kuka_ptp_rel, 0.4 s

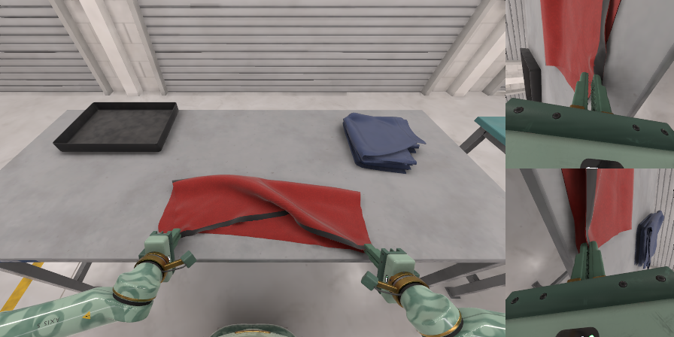R joints 19 76 -82 128 -22 -67 40, 331 -325 824, 81 1 -59, 59 0 81, 2. L joints 14 54 -68 127 -7 -79 21, 374 223 826, 81 -1 -59, -59 -1 -81, 7. Torso joints 353. Base. Head 0 49. Camera 139 0 1386, 66 0 -75, 0 -100 0

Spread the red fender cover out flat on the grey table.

R: GRIP(0.2)
L: PTP_REL {A1 -0.32, A2 -0.28, A3 -0.33, A4 -1.42, A5 -1.36, A6 1.14, A7 0.55}
L: GRIP(8.4)
